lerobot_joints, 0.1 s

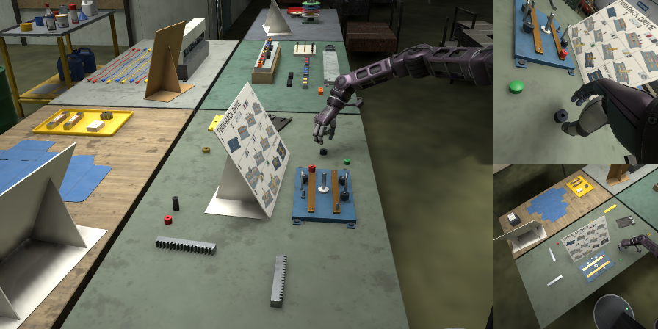R joints 60 76 -91 49 148 -51 -85, 428 -540 57, 0 1 -100, 87 50 1, 40, tips 12 14 105, 20 66 106, 6 66 105, -8 34 55, -18 32 50. Torso joints 769. Base. Camera 877 906 739, -10 -88 -46, -99 12 -2
{"j1.pos": 60.3, "j2.pos": 75.9, "j3.pos": -91.1, "j4.pos": 49.1, "j5.pos": 148.1, "j6.pos": -51.1, "j7.pos": -84.5, "grip.pos": 49, "thumb_x.pos": 12.5, "thumb_y.pos": 13.6, "thumb_z.pos": 104.7, "index_x.pos": 20.3, "index_y.pos": 65.5, "index_z.pos": 105.7, "middle_x.pos": 5.6, "middle_y.pos": 65.9, "middle_z.pos": 105.1, "ring_x.pos": -8.2, "ring_y.pos": 34.1, "ring_z.pos": 55.0, "little_x.pos": -18.2, "little_y.pos": 32.4, "little_z.pos": 50.0, "t1.pos": 769.0, "forward.pos": 0.0, "left.pos": 0.0, "turn_left.pos": 0.0}

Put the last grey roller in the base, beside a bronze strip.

{"j1.pos": 59.1, "j2.pos": 75.0, "j3.pos": -90.8, "j4.pos": 48.2, "j5.pos": 148.9, "j6.pos": -50.6, "j7.pos": -85.5, "grip.pos": 49, "thumb_x.pos": 12.6, "thumb_y.pos": 13.3, "thumb_z.pos": 104.7, "index_x.pos": 20.3, "index_y.pos": 65.7, "index_z.pos": 105.7, "middle_x.pos": 5.5, "middle_y.pos": 66.0, "middle_z.pos": 105.8, "ring_x.pos": -8.2, "ring_y.pos": 34.0, "ring_z.pos": 55.0, "little_x.pos": -18.1, "little_y.pos": 32.4, "little_z.pos": 50.1, "t1.pos": 769.1, "forward.pos": 0.2, "left.pos": 0.0, "turn_left.pos": 0.0}
